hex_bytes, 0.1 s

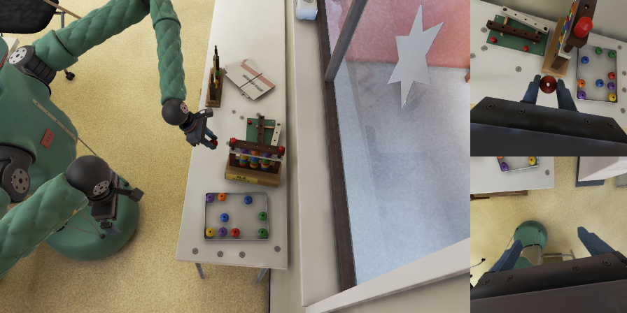R -292 836 306, 0 100 0, 10 0 -100, 110. L -56 1045 656, 58 81 -4, -7 0 -100, 32. Base. Camera 1221, 2 87 49, 100 -3 0

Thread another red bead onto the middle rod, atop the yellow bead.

8008008008008008000007F069679C800800800FF0800800800
